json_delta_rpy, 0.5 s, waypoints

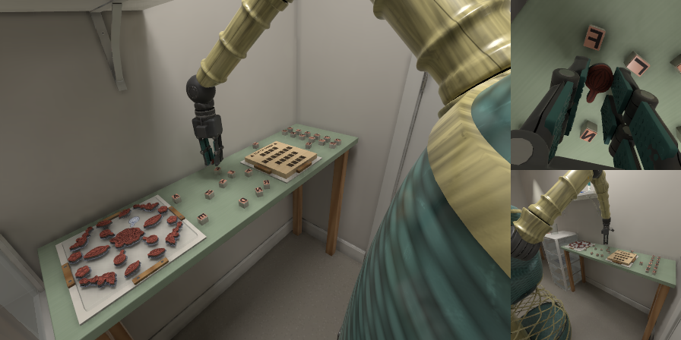R 798 -222 86, -1 2 -100, -87 -50 0, 24. Base. Camera 158 164 453, 64 -58 -51, -70 -71 -8

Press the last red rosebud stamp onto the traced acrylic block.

{"arm": {"position": {"x": -19.3, "y": 203.7, "z": -8.4}, "rotation": {"roll": 1.0, "pitch": 0.2, "yaw": 18.8}, "grip": 0.00}}
